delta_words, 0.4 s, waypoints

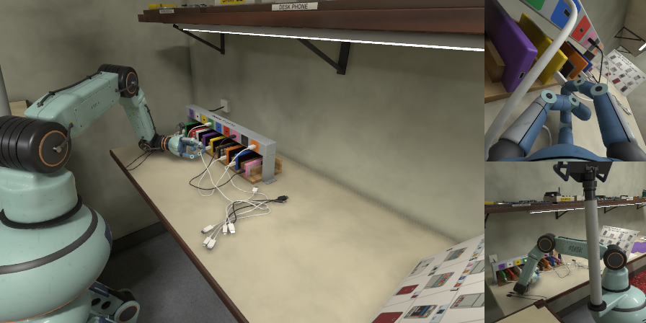R -161 486 1052, 98 2 -22, -22 -11 -97, 14, tips 0 29 103, 4 6 142, -7 5 143. Base. Camera 536, 0 46 89, 100 -1 0

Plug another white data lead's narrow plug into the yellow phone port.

R right 3 near 4 tipaway 0 close 2t500501500i491491493m512492492 B500500500
